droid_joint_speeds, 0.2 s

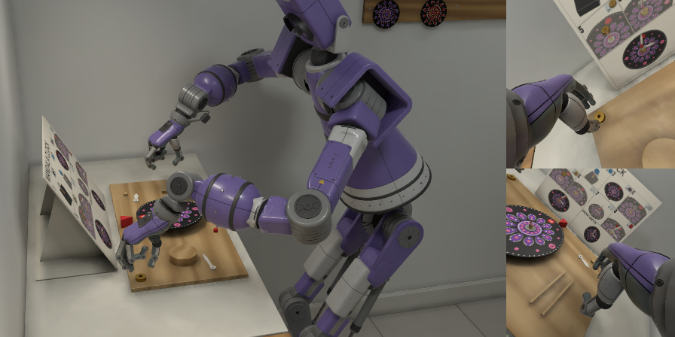R joints 48 74 -41 122 49 -52 35, 449 -277 86, 0 0 -100, 97 26 0, 34, tips 15 13 111, 15 81 112, 6 44 74, -10 40 66. L joints 67 41 -51 97 31 -69 45, 580 195 56, 0 0 -100, -100 0 0, 32, tips 15 -24 124, 24 -70 125, 7 -70 125, -10 -40 67. Torso joints 443. Base. Camera 727 1611 921, -26 -88 -40, -96 27 3

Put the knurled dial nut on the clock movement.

[0.00, 0.00, 0.00, 0.00, 0.00, 0.00, 0.00, 0.64, 0.000, 0.000, 0.000, 0.000, 0.000, 0.000, 0.000, 0.000, 0.000, 0.000, 0.000, 0.000, -0.01, 0.02, 0.01, -0.01, 0.01, 0.03, -0.02, 0.67, 0.000, 0.000, 0.000, 0.000, 0.000, 0.000, -0.005, 0.000, 0.000, 0.000, 0.000, 0.000, 0.000, 0.000, 0.000, 0.00]
